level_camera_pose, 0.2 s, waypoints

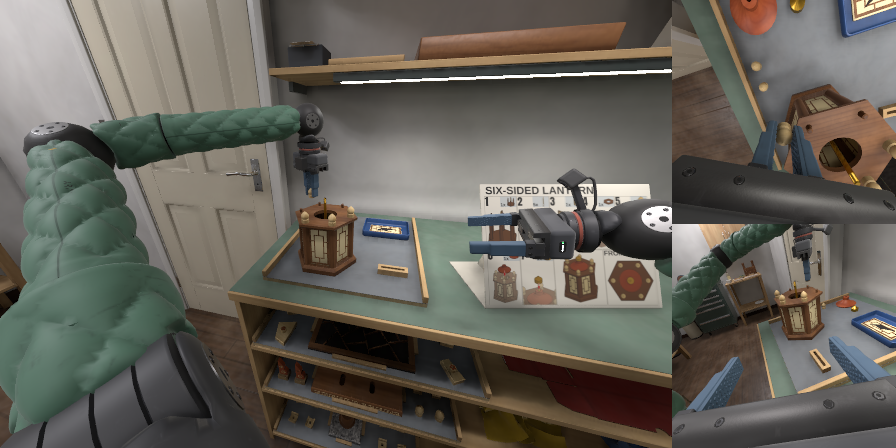R 268 202 380, -86 26 43, 45 0 89, 110. L -78 218 693, 0 100 1, 72 0 -69, 19. Base. Camera 419, 0 43 90, 100 0 0
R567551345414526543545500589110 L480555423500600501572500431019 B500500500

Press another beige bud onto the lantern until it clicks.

L477549412499600500572500431000
